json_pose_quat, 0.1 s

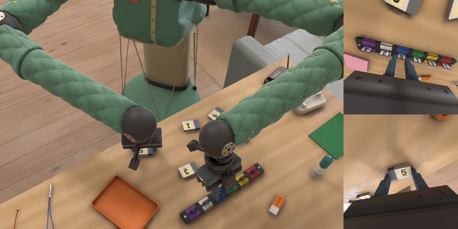R 697 225 815, -24 -10 -97, 38 -93 0, 54. L 772 483 842, 16 21 -97, -79 61 0, 23. Camera 1123 455 1620, -57 -19 -80, -33 94 1
{"right": {"position": [0.697, 0.225, 0.815], "rotation": [0.027, 0.973, 0.191, -0.128], "gripper": 0.054}, "left": {"position": [0.772, 0.483, 0.842], "rotation": [0.117, -0.439, 0.889, 0.058], "gripper": 0.023}}

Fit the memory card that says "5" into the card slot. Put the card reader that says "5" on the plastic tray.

{"right": {"position": [0.697, 0.224, 0.818], "rotation": [0.027, 0.973, 0.191, -0.129], "gripper": 0.044}, "left": {"position": [0.771, 0.483, 0.843], "gripper": 0.000}}
